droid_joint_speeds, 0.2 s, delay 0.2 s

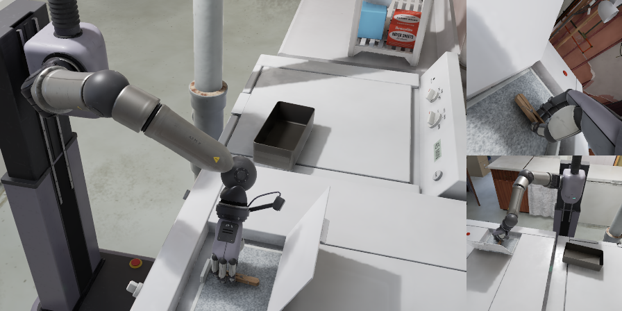R joints 123 32 14 67 -75 -66 110, 558 -425 25, 0 -1 -100, -4 -100 1, 10, tips 13 26 104, 18 49 105, 3 49 105, -11 43 103. Torso joints 785. Camera 717 -1142 873, -17 78 -60, 98 22 1

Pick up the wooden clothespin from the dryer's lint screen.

[0.12, -0.02, -0.02, -0.01, 0.05, -0.08, -0.10, 1.00, 0.000, 0.000, 0.000, 0.000, 0.000, 0.000, 0.000, 0.000, 0.000, 0.000, 0.000, 0.000, 0.000]
